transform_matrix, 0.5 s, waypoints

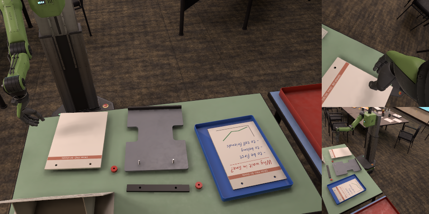R 631 -122 174, 17 59 -79, -22 -75 -62, 35, tips 15 22 124, 21 72 125, 4 72 125, -12 72 122. Base. Camera 1647 215 1170, -68 17 -71, 26 97 -1
matrix: 0.960 -0.221 0.172 0.631 -0.280 -0.754 0.595 -0.122 -0.002 -0.619 -0.785 0.174; gripper: 0.035; thumb: 0.015 0.022 0.124; index: 0.021 0.072 0.125; middle: 0.004 0.072 0.125; ring: -0.012 0.072 0.122
base: 0.000 0.000 0.000

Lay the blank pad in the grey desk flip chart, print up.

matrix: 0.957 -0.226 0.184 0.631 -0.291 -0.741 0.605 -0.103 0.000 -0.632 -0.775 0.052; thumb: 0.015 0.021 0.124; middle: 0.004 0.071 0.125
base: 0.000 0.000 -0.001
